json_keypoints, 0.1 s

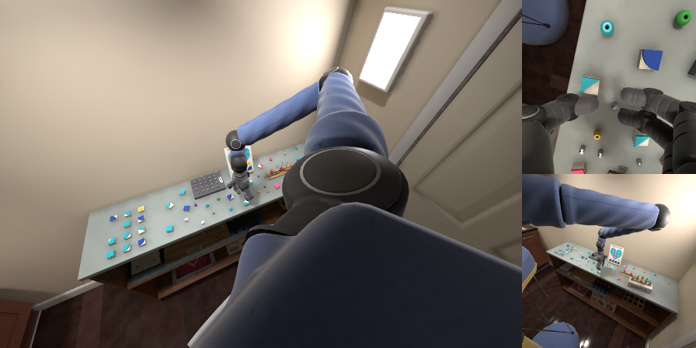R 484 -521 54, -1 -1 -100, 95 -31 0, 24, tips 0 -24 159, 15 23 160, -15 23 160. Base. Head -58 48. Camera 95 -78 880, 35 -57 -75, -85 -52 0
{"arm": {"points": [484.8, -520.0, 174.2, 462.9, -513.8, 54.3, 505.1, -527.7, 54.1], "thumb": [0.0, -24.1, 158.9], "index": [15.2, 23.1, 159.9], "middle": [-15.2, 22.6, 160.1]}, "base": [0.0, 0.0, 0.000], "head": [-1.021, 0.837]}

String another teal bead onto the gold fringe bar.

{"arm": {"points": [495.8, -465.8, 169.6, 473.5, -460.7, 49.7, 516.1, -472.3, 49.5], "thumb": [0.0, -24.0, 158.9], "index": [15.2, 23.2, 159.8], "middle": [-15.2, 23.0, 160.0]}}
